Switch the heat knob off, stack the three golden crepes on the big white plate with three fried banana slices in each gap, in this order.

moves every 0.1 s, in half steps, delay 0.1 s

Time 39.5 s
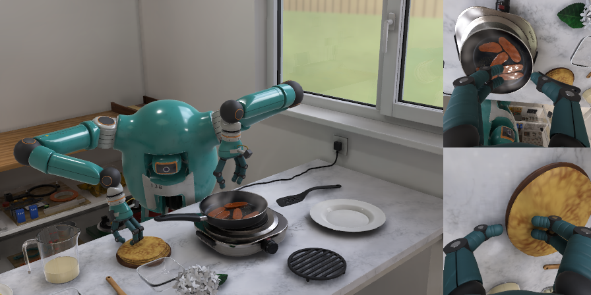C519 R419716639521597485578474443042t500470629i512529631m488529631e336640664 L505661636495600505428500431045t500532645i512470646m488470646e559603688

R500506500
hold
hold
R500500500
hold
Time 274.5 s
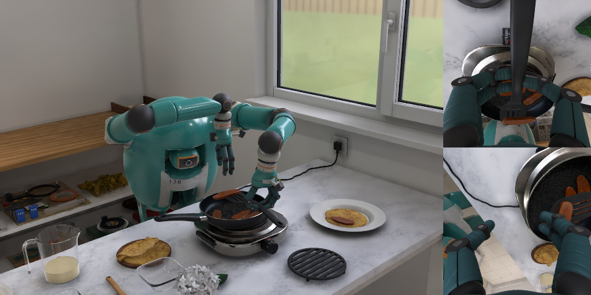C519 R500667690500600500530500405076t500453646i512546647m488546647e435611652 L528683629486599509417493445013t500516629i512486630m488487630e553629697

hold
hold
hold
hold
hold
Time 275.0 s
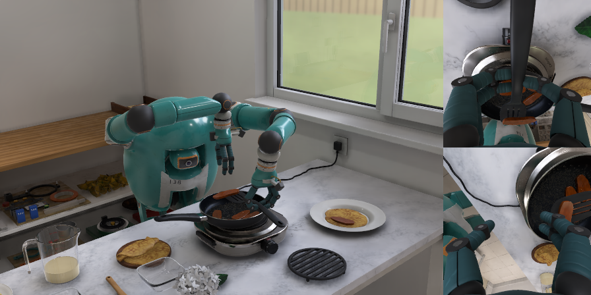C519 R500667690500600500530500405076t500453646i512546647m488546647e435611652 L528683629486599509417493445013t500516629i512486630m488487630e553629697

hold
hold
hold
hold
hold
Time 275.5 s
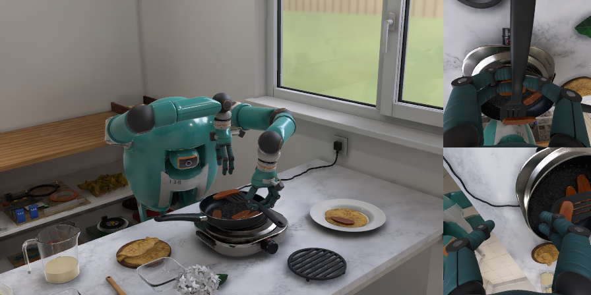C519 R500667690500600500530500405076t500453646i512546647m488546647e435611652 L528683629486599509417493445013t500516629i512486630m488487630e553630697

hold
hold
hold
hold
hold
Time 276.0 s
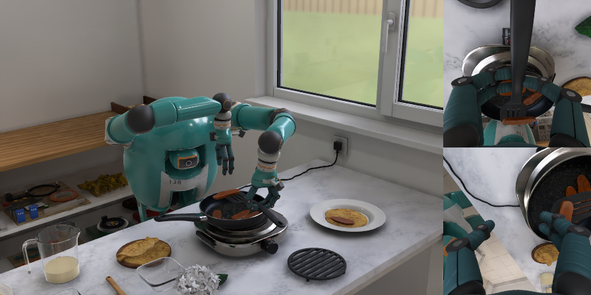C519 R500667690500600500530500405076t500453646i512546647m488546647e435611652 L528683629486599509417493445013t500516629i512486630m488487630e553630697

hold
hold
hold
hold
L519500515502490499500
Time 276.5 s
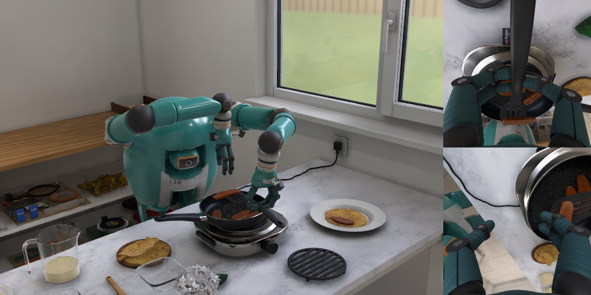C519 R500667690500600500530500405076t500453646i512546647m488546647e435611652 L528683629486599509417493445013t500516629i512486630m488487630e553630697

L539500529502482499500e542490531
L556500543500474500500
R501500502 L565500550501468502500
L573502556501464502500
L576500559501464502500
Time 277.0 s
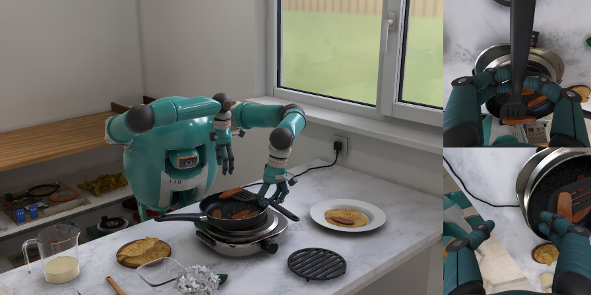C519 R500667690500600500530500405076t500453646i512546647m488546647e435611652 L541683639484599506431493428013t500516629i512486630m488487630e569628710

L576498559500464500500
L576500559502464499500
L575500557503464501500
L575500557501462502500e539492576
L576500559501462502500e532488578
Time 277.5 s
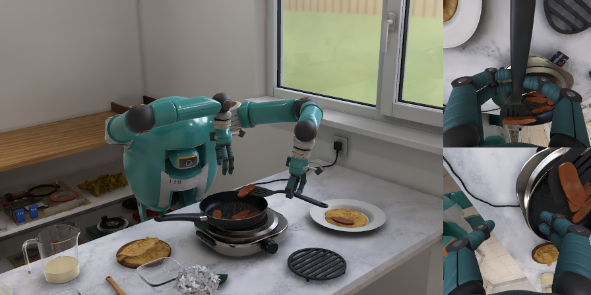C519 R500667690500600500530500405076t500453646i512546647m488546647e435611652 L561683655483598500459493409013t500516629i512486630m488487630e582626731

L576500559500464500500
L576504559502464499500
L575498557502464499500
L576500559503464501500
L576500559501464502500
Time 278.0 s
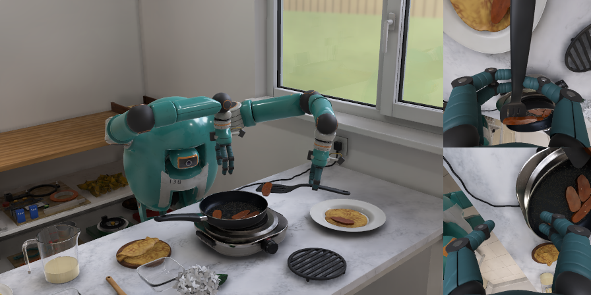C519 R500667690500600500530500405076t500453646i512546647m488546647e435611652 L580683669484599495489493401013t500516629i512486630m488487630e587625746

L574502558500462500500
L572504559500462500500
L570508559500464500500
L567510558500464500500
L565514559502464499500
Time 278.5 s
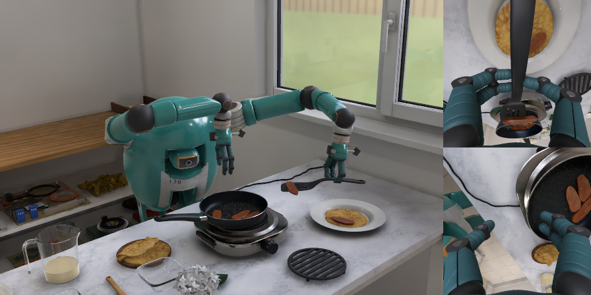C519 R500667690500600500530500405076t500453646i512546647m488546647e435611652 L600684685486598490524493403013t500516629i512486630m488487630e589624763

L561518558502464499500
L556524557500464500500
L553528559500462500500
L548532558500462500500
L544536557499464498500
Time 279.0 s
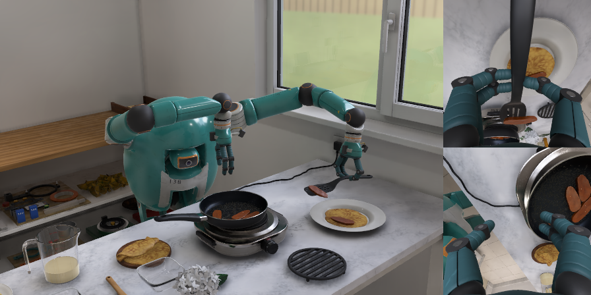C519 R500667690500600500530500405076t500453646i512546647m488546647e435611652 L616690701490599486556494417013t500516629i512486630m488487630e589624775

L542542558499464498500
L539544557500464500500
L536542553502464499500
L533540548503468497500m500512494
L522536535508476491500
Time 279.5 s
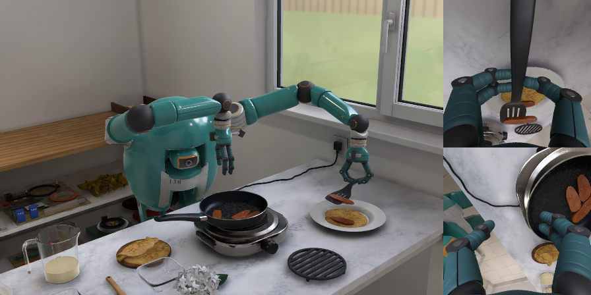C519 R500667690500600500530500405076t500453646i512546647m488546647e435611652 L627701716496599484580494441013t500516629i512486630m488487630e587623783

L511528520514486485500
L499512504518494479500
L494496494522498476500
L492482490522500478500
L493474492520500479500
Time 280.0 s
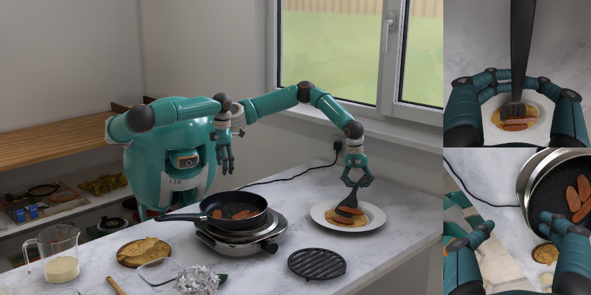C519 R500667690500600500530500405076t500453646i512546647m488546647e435611652 L630706721515599500585487450013t500516629i512486630m488487630e587624782

L495470497519500481500
L500472500516500484500
L506476506513500487500
L514478512511500490500
L519478519510500491500
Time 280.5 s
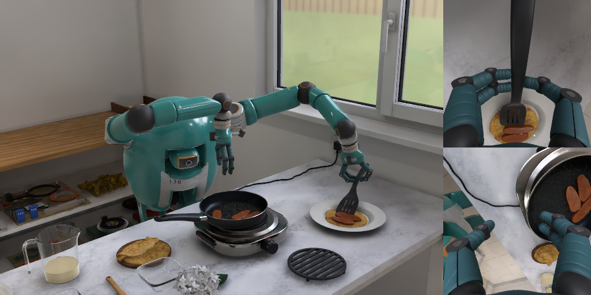C519 R500667690500600500530500405076t500453646i512546647m488546647e435611652 L631699721529595514583482447013t500516629i512486630m488487630e588624780

L522476522506500494500
L519460519502500499500
L515442514497500503500
L510436511494500506500
L507442508494500506500
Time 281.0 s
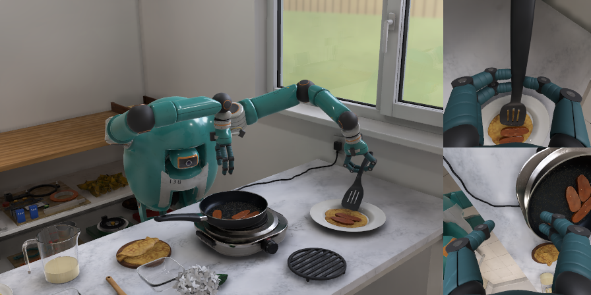C519 R500667690500600500530500405076t500453646i512546647m488546647e435611652 L636688726531594516583481447013t500516629i512486630m488487630e586621784

L503466503
hold
hold
hold
hold
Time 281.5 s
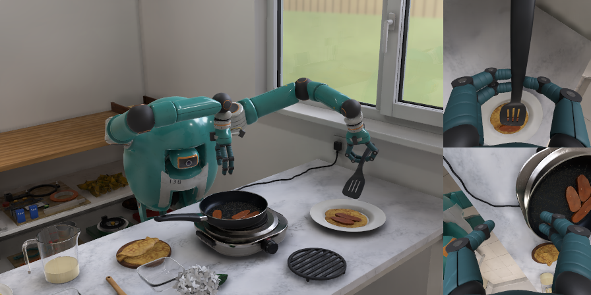C519 R500667690500600500530500405076t500453646i512546647m488546647e435611652 L636682727529595514583482447013t500516629i512486630m488487630e586621785

hold
hold
hold
hold
hold
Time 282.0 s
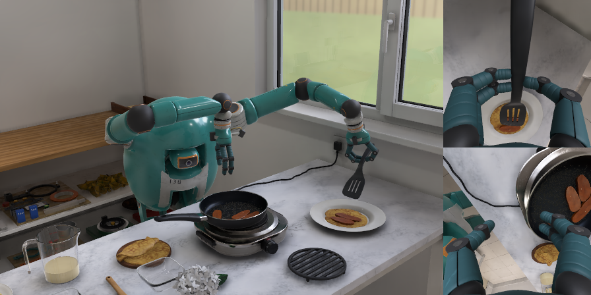C519 R500667690500600500530500405076t500453646i512546647m488546647e435611652 L636682727529595514583482447013t500516629i512486630m488487630e586621785

R487502492500490500500 L479486486500506500500
R474504483500476500500 L454472469500510500500
R463504476500468500500 L438462457499512498500
R458504474500466500500 L431460451499514498500
R458506474500464500500 L429458449500516500500
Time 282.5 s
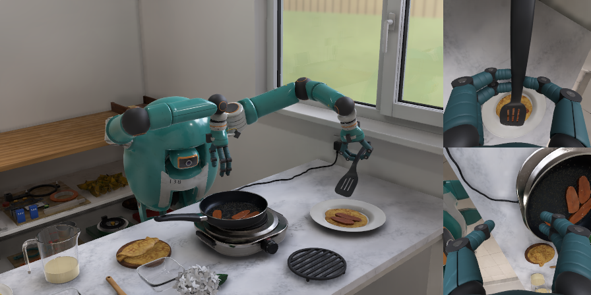C519 R495668687500600500544500410076t500453646i512546647m488546647e431613649 L628677721531594512580482442013t500516629i512486630m488487630e586620784

R458506474500464500500 L428460448500514500500
R457506472500464500500 L426460448500514500500
R459506471500464500500 L426460448500516500500
R463506470500464500500e454510488 L422462448500516500500
R467508469500464500500 L418468449499516498500
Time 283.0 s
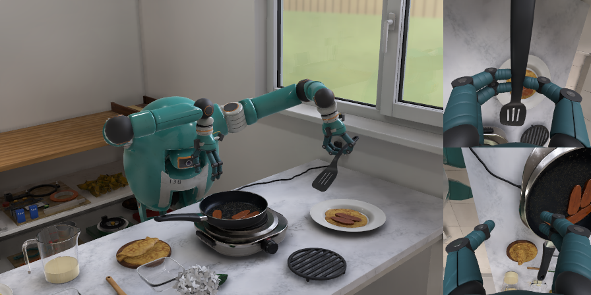C519 R482669679500600500573500432076t500453646i512546647m488546647e415618643 L606665705533594507569481431013t500516629i512486630m488487630e588621774

R472508465500466500500 L412476449501518497500e505500444
R478510463500468500500 L410482449501518497500i500513493e501494439
R485512461500470500500 L409488452501518497500
R489512459500472500500 L405492455502518499500
R491512459500472500500 L405496453502518499500e490494423
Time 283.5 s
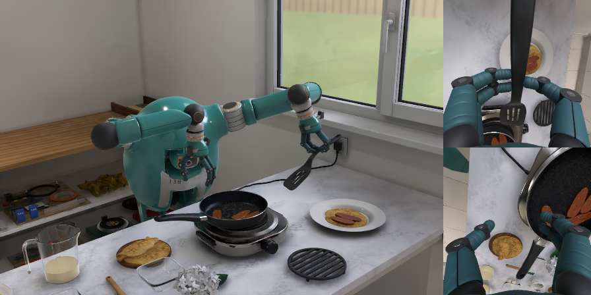C519 R476672669500600500590500457076t500453646i512546647m488546647e406623641 L582659692536593502556479420013t500516629i512486630m488487630e588621756

R493512458500472500500 L405496453499518498500e483480428
R493512458500472500500 L405496453501518497500e473462429
R491512459498472501500 L405496455501518497500e464454430
R491514459498474501500 L405498455501518497500e457448432
R491516461500474500500 L408502456501518497500e452456431
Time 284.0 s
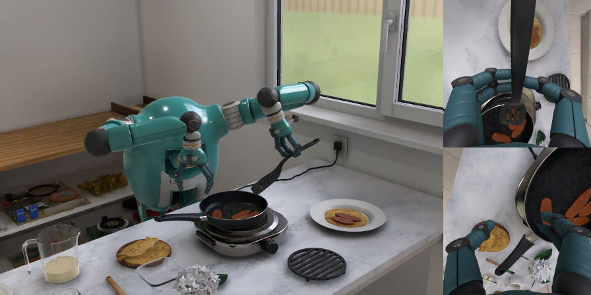C519 R474675658500600500598500480076t500453646i512546647m488546647e402626640 L559658680538592497543479412013t500516629i512486630m488487630e582614740

R493526466500478500500 L421518463499514498500e460480435
R496540476500484500500 L438538470499510498500e471502444
R500548487 L460554481e483514459
R503554497 L480564492502502499500
R507550502 L493558498
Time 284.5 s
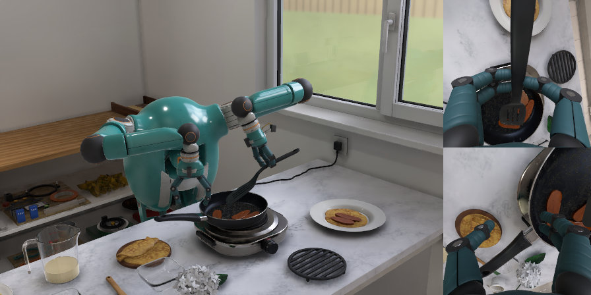C519 R473685650500600500600500497076t500453646i512546647m488546647e399634639 L540667671540591493532479408013t500516629i512486630m488487630e573611723

R509542501 L497546499
R511532501 L498536501498500501500
R511522503 L498528501
R507512502 L500516500
hold
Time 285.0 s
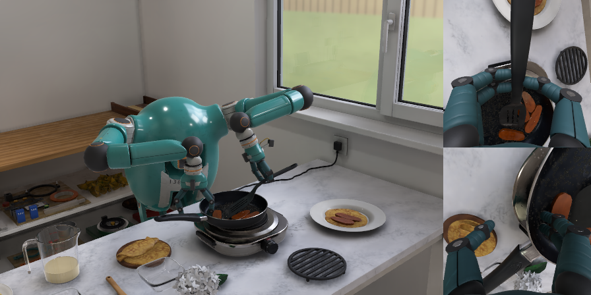C519 R475694651500600500600500497076t500453646i512546647m488546647e402638638 L539678671541591493532479408013t500516629i512486630m488487630e573615721

L500500500501500502500
hold
hold
hold
hold
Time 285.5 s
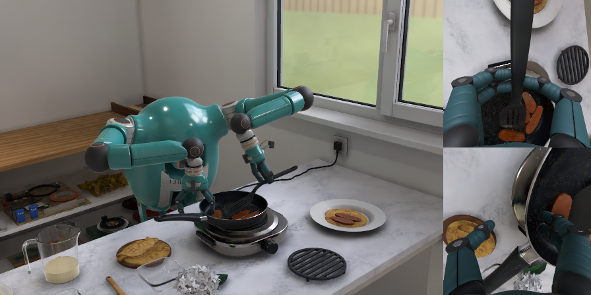C519 R475695651500600500600500497076t500453646i512546647m488546647e402638638 L539678671540592493532479408013t500516629i512486630m488487630e573615721

hold
hold
hold
hold
hold
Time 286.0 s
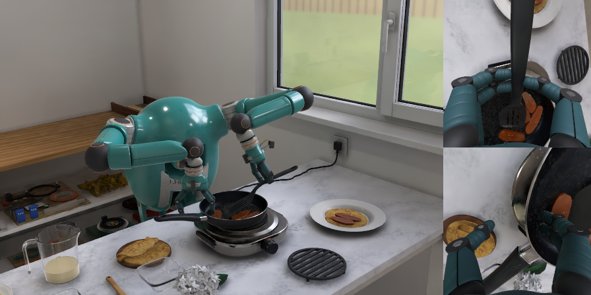C519 R475694651500600500600500497076t500453646i512546647m488546647e402638638 L539678671540592493532479408013t500516629i512486630m488487630e573615721

hold
hold
hold
hold
hold
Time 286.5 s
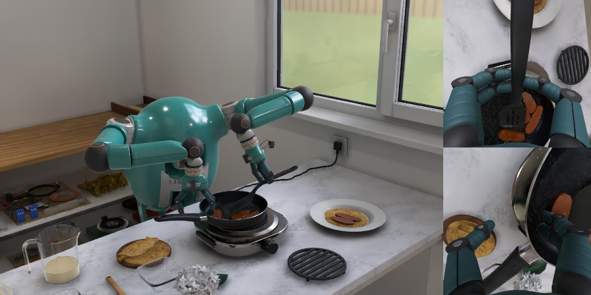C519 R475694651500600500600500496076t500453646i512546647m488546647e402638638 L539678671540592493532479408013t500516629i512486630m488487630e573615721

hold
hold
hold
hold
hold
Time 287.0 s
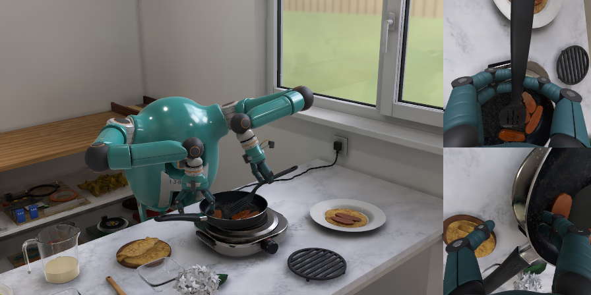C519 R475694651500600500600500496076t500453646i512546647m488546647e402638638 L539678671540592493532479408013t500516629i512486630m488487630e573615721

hold
hold
hold
hold
hold
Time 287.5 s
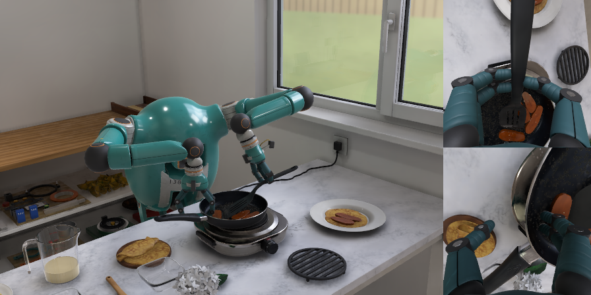C519 R475694651500600500600500497076t500453646i512546647m488546647e402638638 L539678671540592493532479408013t500516629i512486630m488487630e573615721

hold
hold
hold
hold
hold
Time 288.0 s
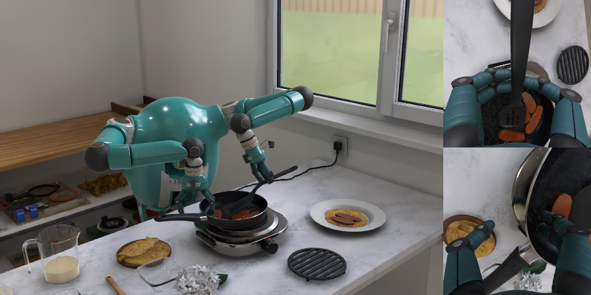C519 R475694651500600500600500497076t500453646i512546647m488546647e402638638 L539678671540592493532479408013t500516629i512486630m488487630e573615721

hold
hold
hold
hold
hold
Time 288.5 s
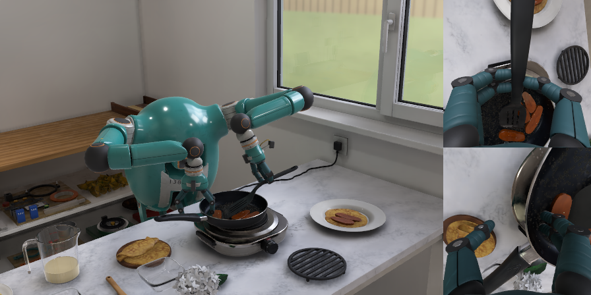C519 R475694651500600500600500497076t500453646i512546647m488546647e402638638 L539678671540592493532479408013t500516629i512486630m488487630e573615721

hold
hold
L496510499500500506500
R501500497 L491520497498500513500
L488526495497500518500
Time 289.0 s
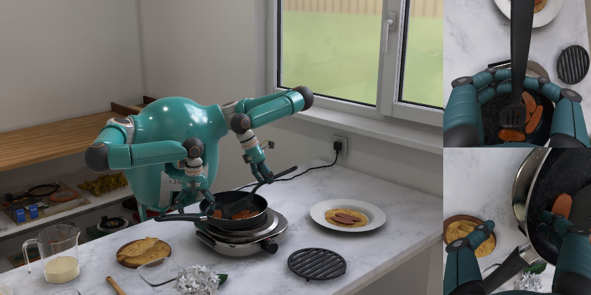C519 R475694651500600500600500497076t500453646i512546647m488546647e402638638 L538680671537593493533480408013t500516629i512486630m488487630e574617722

R501500497 L487526494497500518500
L487526494497500518500
R501500497 L488524495497500516500
R504498499 L484516497499500511500
R507498502 L482506497500500506500
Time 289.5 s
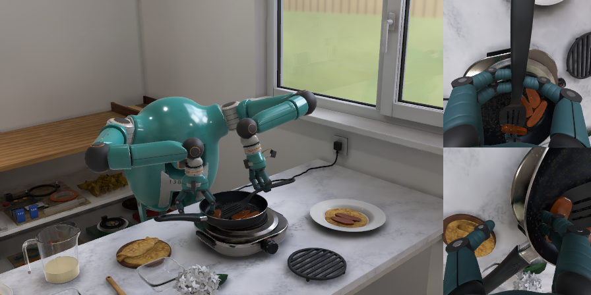C519 R476694650500600500600500496076t500453646i512546647m488546647e402638638 L534687669522597490536483408013t500516629i512486630m488487630e577621724

R513496502 L493504498498500513500
R522494503 L507506502497500522500
R527484504 L513506502495500525500e525504544
R522474503 L511504501497502524500
R509464501 L507500502497502524500
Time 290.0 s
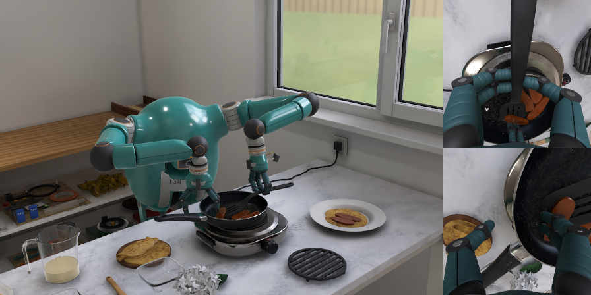C519 R480693651500600500600500497076t500453646i512546647m488546647e406637638 L534688669508599489538486409013t500516629i512486630m488487630e580622729

R498458501 L507496502497500522500
R489452497 L509492501497498518500
R480450496e478468503 L511488501499500515500
R469448495 L511486501499500509500
R463446495 L511486501499500504500
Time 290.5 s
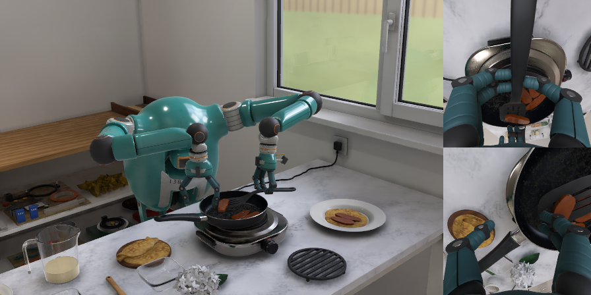C519 R479681651500600500600500496076t500453646i512546647m488546647e406631639 L535687669490599487540492409013t500516629i512486630m488487630e585624738

R463448495 L509486501499500503500
R467452496 L509486501499500503500
R480472498 L507490502
hold
R499500498
